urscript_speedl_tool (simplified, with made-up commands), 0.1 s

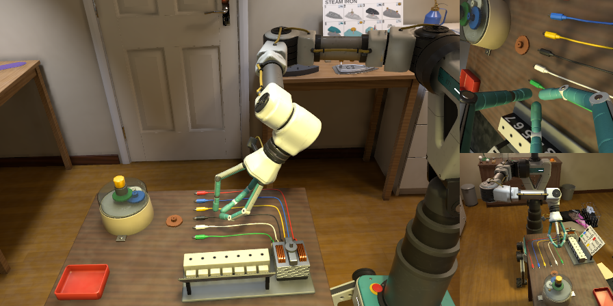R -48 638 690, -62 79 -4, 78 60 -19, 11, tips 0 -14 197, 9 5 196, -9 5 196. Camera 719, -2 56 83, 100 4 0

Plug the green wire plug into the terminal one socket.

speedl(in_tool([-0.021, 0.024, 0.088, 0.27, -0.04, -0.45]), a=5)
rq_move(234)
set_thumb([0.000, -0.102, 0.047])
set_index([0.132, 0.069, 0.061])
set_middle([-0.132, 0.069, 0.060])
